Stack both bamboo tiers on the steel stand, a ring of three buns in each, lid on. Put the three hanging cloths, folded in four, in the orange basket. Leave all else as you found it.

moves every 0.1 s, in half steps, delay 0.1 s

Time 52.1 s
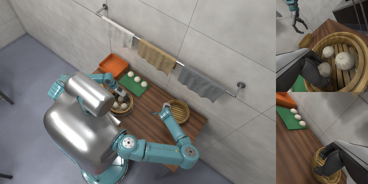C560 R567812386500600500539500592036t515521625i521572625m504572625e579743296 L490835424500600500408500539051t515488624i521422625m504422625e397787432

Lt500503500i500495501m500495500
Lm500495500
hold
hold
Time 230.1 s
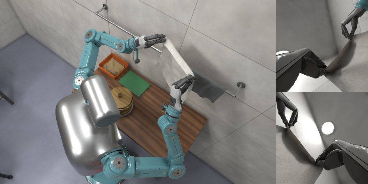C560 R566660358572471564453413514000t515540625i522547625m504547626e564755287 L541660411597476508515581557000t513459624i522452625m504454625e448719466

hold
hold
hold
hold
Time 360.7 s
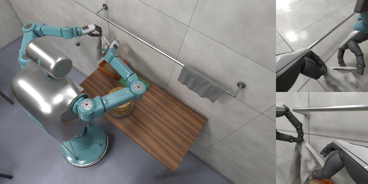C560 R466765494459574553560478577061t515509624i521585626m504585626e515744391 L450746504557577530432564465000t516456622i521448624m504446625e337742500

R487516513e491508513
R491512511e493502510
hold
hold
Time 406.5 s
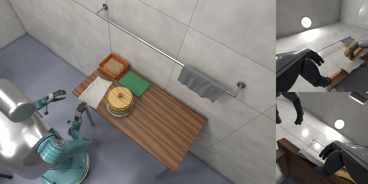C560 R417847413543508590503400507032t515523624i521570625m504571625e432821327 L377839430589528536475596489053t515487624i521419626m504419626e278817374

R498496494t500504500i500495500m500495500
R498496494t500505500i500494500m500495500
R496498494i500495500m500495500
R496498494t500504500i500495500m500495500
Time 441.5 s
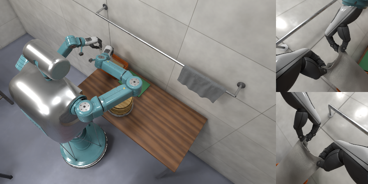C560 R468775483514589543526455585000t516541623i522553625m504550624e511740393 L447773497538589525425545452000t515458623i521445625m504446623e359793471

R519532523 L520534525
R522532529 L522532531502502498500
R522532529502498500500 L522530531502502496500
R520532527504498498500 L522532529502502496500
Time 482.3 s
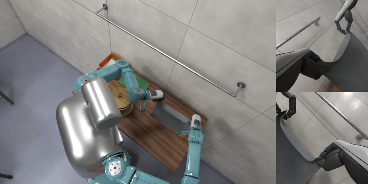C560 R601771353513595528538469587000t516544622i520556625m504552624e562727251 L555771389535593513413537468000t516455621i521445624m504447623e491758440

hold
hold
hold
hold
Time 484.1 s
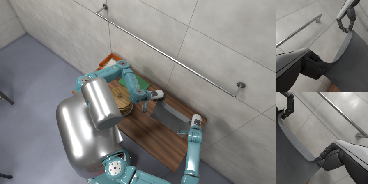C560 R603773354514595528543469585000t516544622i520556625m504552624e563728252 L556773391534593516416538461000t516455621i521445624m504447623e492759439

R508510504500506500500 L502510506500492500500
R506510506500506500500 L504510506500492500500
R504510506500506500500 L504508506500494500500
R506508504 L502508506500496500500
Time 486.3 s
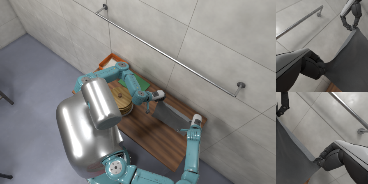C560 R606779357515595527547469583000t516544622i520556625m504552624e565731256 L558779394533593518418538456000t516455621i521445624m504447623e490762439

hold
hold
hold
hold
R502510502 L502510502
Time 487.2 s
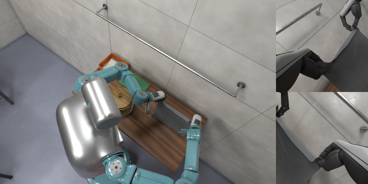C560 R609785360513595529547469582000t516544622i520556625m504552624e566734259 L560785397533593518418537456000t516455621i521445624m504447623e488764440

R524530529506502506500e510508537 L522530531
R524528529506502504500e508514536 L522530531
R522532527506500504500 L522532529
R522532527506500502500 L520532527
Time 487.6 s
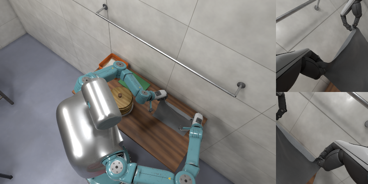C560 R613791366510594532549467581000t516544622i520556625m504552624e568737267 L565791403533593518418538456000t516455621i521445624m504447623e485765442

R522532525506500502500 L520532527
R522534525506500500500 L520534527
R522534525506502500500 L520534527
R522534527506502498500 L520534527502500498500
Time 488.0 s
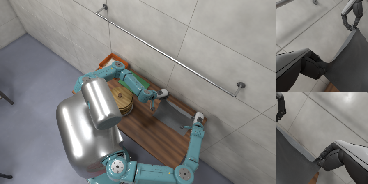C560 R617798371510593536549464579000t516544622i520556625m504552624e568742274 L569798409533593518418537456000t516455621i521445624m504447623e482767443

R522534525506500498500 L520532527
R520534525506500496500 L520534525502500496500
R520534525 L520534525
R520536525504500498500 L518536525e496506500
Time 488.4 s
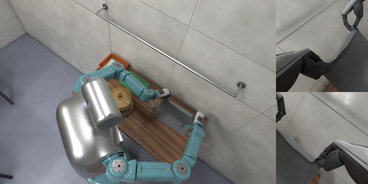C560 R622806378512591540549460578000t516544622i520556625m504552624e567751281 L574806415535592519419540456000t516455621i521445624m504447623e481769443

R517538521504500498500 L515536523502500498500e498504498
R515538517 L515534519
R513532515 L513532513
R511526511 L509526511
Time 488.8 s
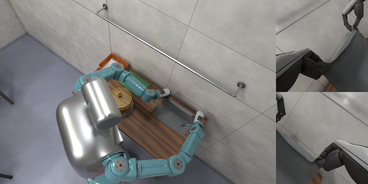C560 R624813381512590541548458577000t516544622i520556625m504552624e563761290 L577812418536591520420541457000t516455621i521445624m504447623e480771442

R506520508 L504520508
R504510504500502498500 L502510504
hold
hold
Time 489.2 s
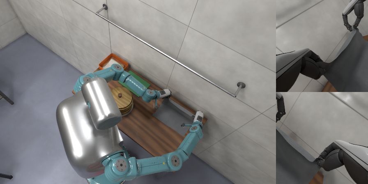C560 R625815382513590541549458577000t516544622i520556625m504552624e562763293 L577815419536591520420541457000t516455621i521445624m504447623e480772442

R502500500500500500500
L500500500
R500500500
hold
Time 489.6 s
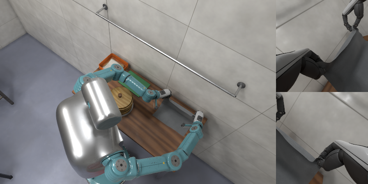C560 R625815382513590541549458577000t516544622i520556625m504552624e561764294 L577815419536591520420541457000t516455621i521445624m504447623e480772442

hold
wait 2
R494502494498500504500 L494502492498500502500
R489504487496498508500 L487506487496502506500
R483510479493498510500 L481510479495504510500
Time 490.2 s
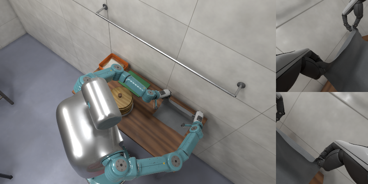C560 R624816381510591540549461577000t516544622i520556625m504552624e562763292 L576816418534592518418539457000t516455621i521445624m504447623e480772442

R478514475491498513500 L478512475495506512500
R480518473491498513500 L476516473495506512500
R482520475493498512500 L478520473495504510500e500500500
R482522475493498512500 L480524473495502510500
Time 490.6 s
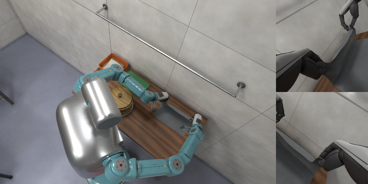C560 R619820375500594534552471581000t516544622i520556625m504552624e563762287 L571820411526596513414529459000t516455621i521445624m504447623e480772442

R482524475493498512500 L482524475495504512500
R483526477495498510500 L480526475495504512500
R483528477495496510500 L480528475495504510500
R485528479493496510500 L482530475495504512500
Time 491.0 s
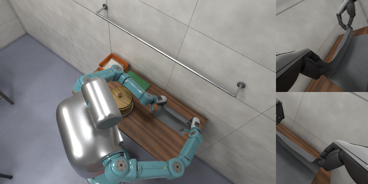C560 R616825370493595530552478582000t516544622i520556625m504552624e563763284 L567825407520598509411522460000t516455621i521445624m504447623e480774440

R485530479493498512500 L485528477495504512500
R485530479493498512500 L485528479495504512500
R487530479493496510500e500502502 L483530479493504512500
R487528483493496508500e500500504 L485528479495502512500
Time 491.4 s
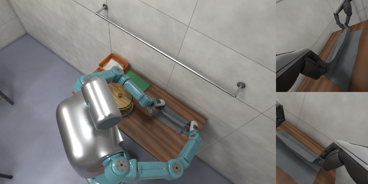C560 R612832365484596524551487585000t516544622i520556625m504552624e562764284 L562832401510599504408510462000t516455621i521444624m504447623e480776439

R489524485492498506500e498504504 L487526483495500512500
R491518489494498504500 L491520487497500510500
R493514490496498504500 L493514490498500506500
L496508494498500504500
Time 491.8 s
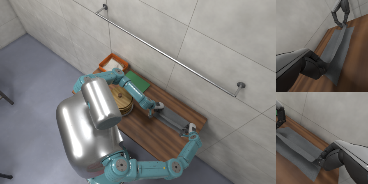C560 R610836363480596520551492586000t516544622i520556625m504552624e562765285 L560836398503600502408504462000t516455621i521444624m504447623e481777436

R500502500498500500500
hold
R500500500
hold
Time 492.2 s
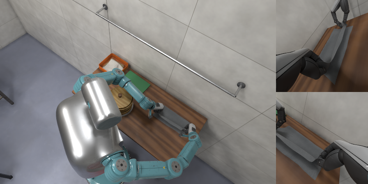C560 R610836363480596520551493586000t516544622i520556625m504552624e562765285 L560836398503600501408503462000t516455621i521444624m504447623e481777436

hold
R500504500 L500502502
R502506500498500502500 L500506502500500502500
R502508500 L500510500
R502508500498498502500 L502510500498500504500
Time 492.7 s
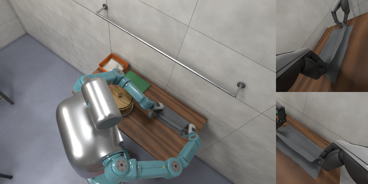C560 R610837363479596519551494586000t516544622i520556625m504552624e561766287 L561837398502600501408502462000t516455621i521444624m504447623e481777436

R500510500496498502500 L500510500
R500508500 L500508500
R500506500 L500506500500500502500
L500504500
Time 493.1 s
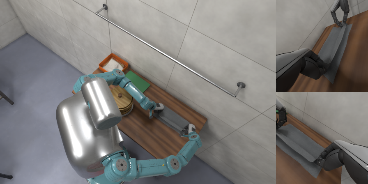C560 R610839363478596517550496587000t516544622i520556625m504552624e561767289 L561839398500600500408500462000t516455621i521444624m504447623e482778435

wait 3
Rt501511496i500489496m500498499 Lt501492497i500509497m500502500
Rt500503499i500494498m500502500 Lt500499500i500504499m500499501
Rt499494501i500501500m500506501 Lt499507503i500499501m500496502
Rt498491502i500503500m500507501 Lt499510503i500497501m500495502
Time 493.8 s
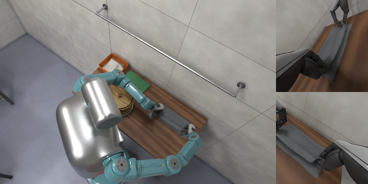C560 R610839363478596517550496587000t517544622i521556625m504553624e561767289 L561839398500600500408500462000t516456622i521444625m504446624e482778435

Rt499490502m500506501 Lt499510503i500497501m500496501
Rt499494501m500503501 Lt500506501
R500500500t500495500i500504500m500504500 Lt500505500i500496500m500496500
Rt500497500m500503500
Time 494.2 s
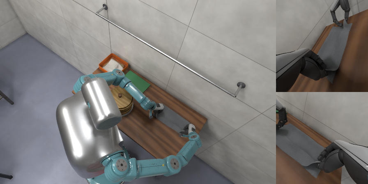C560 R610839363478596517550496587010t515534624i521559625m504559625e561767289 L561839398500600500408500462010t515466625i521441626m504441625e482778435

Rm500502500
hold
Rt500497500i500503500m500503500 Lt500503500i500497500m500497500
L498498500
R500496498t500495500i500505500m500505500 L498496498t500505500i500495500m500495500
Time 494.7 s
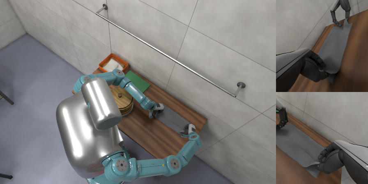C560 R610839363478596517550496587018t515531624i521563625m504563625e561767289 L561839398500600500408500462018t515470624i521437625m504437626e482778435

R498494498 L498494500
R500490496i500503500 L498490500i500497500m500497500e502490506
R500486496 L498486500e502490508
R500480498t500498500i500501500m500501500 L498480500t500501500i500499500e502490508
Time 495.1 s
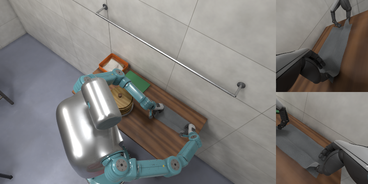C560 R610837362478596517550496587026t515527624i521567625m504567625e562765287 L560837398500600500408500462026t515473624i521433625m504432626e482776436

R498476498 L498476498
R498470498i500502500m500502500 L498470498t500502500i500498500m500498500
R498466500 L500466498
R500466500t501498500i500502500m500502500 L502466500t500503500i500498500m500498500
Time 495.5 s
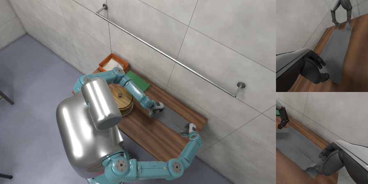C560 R609832362478596517550496587028t515525624i521569625m504569625e563762283 L560832398500600500408500462028t515475624i521431625m504431626e483774438

R500468500 L500468502
R502476500 L500478502
hold
R500498502 L500498500
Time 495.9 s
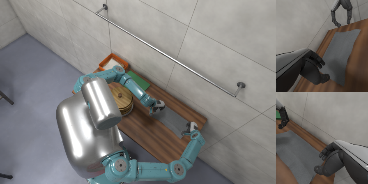C560 R610826362478596517550496587032t515523624i521570625m504570625e564759281 L560826398500600500408500462032t515477624i521430625m504430626e483773439

hold
hold
R489496513502500494500t500499500i500501500m500501500 L494482506500502498500i500499500m500499500
R478492525503500488500t500498500i500502500m500502500e505482488 L489464513502504494500t501502500i500498500m500498500
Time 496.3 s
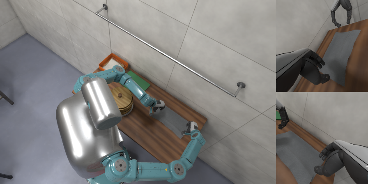C560 R609826363480596518550495587032t515523624i521570625m504570625e565759281 L559825398500600500407501462032t515477624i521430625m504430626e482772440

R466490538505502484500 L481446519504506492500
R457490547507502480500t500497500i500502500m500502500 L477438523503506490500t500502500i500498500m500498500
R455492551509502479500t500498500i500502500m500502500 L478440525503506490500t500502500m500498500e472468538
R457496549509500481500t500499500i500501500m500501500 L480446525504506492500t500501500m500500499
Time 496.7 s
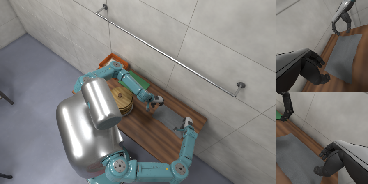C560 R600824374495597523549482585038t515521624i521573625m504573625e566753280 L555811404509600503406509467037t515479624i521427626m504427626e477767447

R455500553507500486500t500499500i500501500m500501500 L481450525504506492500t500502500i500499500m500499500
R456502561507502488500 L482450529503506488500t500501500
R458502567507504486500t500498500i500502500m500502500 L480452533503506488500t500502500i500498500m500498500
R460504569507504486500t500499500i500501500m500501500 L480454535503504488500t500500501i500499500m500499500
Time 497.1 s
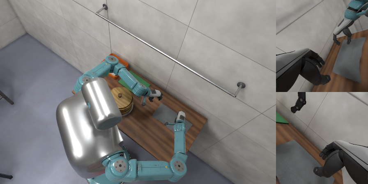C560 R592824385504596527548475584039t515520624i521574625m504574625e564761284 L552802409516599505406517471039t515480624i522426626m504426625e469762453

R460506571505504486500t500498500i500502500m500502500 L482456535503504488500t500502500i500498500m500498500
R460510569505502486500t500499500i500501500m500501500e471546550 L484456535503504486500t501500500i499500500m500499500
R460512565505502486500t500498500i500501500m500502500e469542550 L484454535503504488500t500502500i500498500m500498500
R462514560507504486500i500501500m500501500e465544546 L484452535505504488500t500501500i499500500m501500500
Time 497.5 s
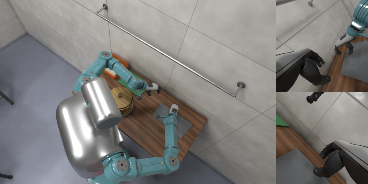C560 R584826400514594531547467582042t515518624i521575625m504576625e558771295 L548792417526596507407526474042t515481624i521425626m504425625e460757459

R463520550507502488500e460546540 L486452535505506486500t500502500i500498500m500498500
R468532540509500491500e458546531 L488454531503506484500t500500499i500500499m501500500
R476536528510500493500 L491460525503504484500t500501500i500498500m500498500
R483534519508500496500 L493470520503504488500t500501500i500499500m500499500
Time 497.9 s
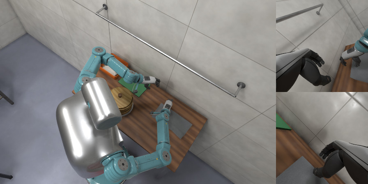C560 R577831409520591536545459579044t515517624i521576625m504576625e549780302 L546782424537593508410538479044t515482624i521424625m505424625e450752462

R491524511 L497482512502504492500
R496510504502500498500
R498502500 L500500500
L500500500
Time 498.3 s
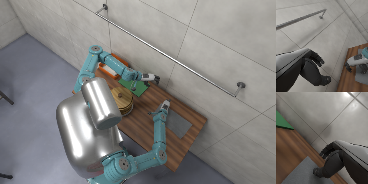C560 R576834410522590538544456578044t515517624i521576625m504576625e546783303 L546780425540591508411541481045t515483624i521423625m504423625e447751462

L500500500
hold
R500504500
R502508500
R500508500
